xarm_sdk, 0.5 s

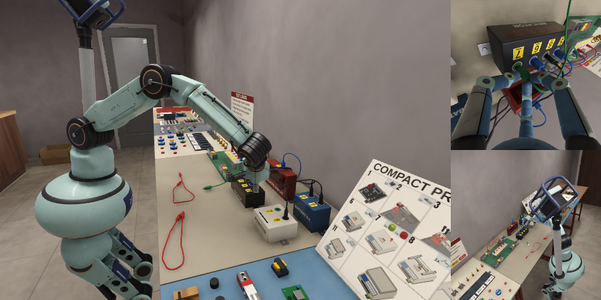R 560 -223 100, 32 60 -73, 33 65 68, 11, tips 0 -20 146, 12 10 148, -4 5 143. Base. Camera 236 -956 499, 25 91 -33, 96 -27 -1
arm.set_servo_cartesian([560.2, -223.4, 99.9, 137.0, 0.6, 153.0])
arm.set_gripper_position(68)
arm.move_thumb(0.0, -19.5, 146.4)
arm.move_index(12.0, 9.8, 147.6)
arm.move_middle(-4.1, 4.6, 142.6)
base.move(0.0, 0.0, 0.0)

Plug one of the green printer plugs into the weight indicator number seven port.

arm.set_servo_cartesian([559.7, -224.6, 95.0, 137.4, 0.4, 155.4])
arm.set_gripper_position(0)
arm.move_thumb(0.0, -19.1, 146.0)
arm.move_index(3.1, 4.8, 143.3)
arm.move_middle(3.5, 1.0, 138.3)
base.move(-0.1, -0.1, 0.0)
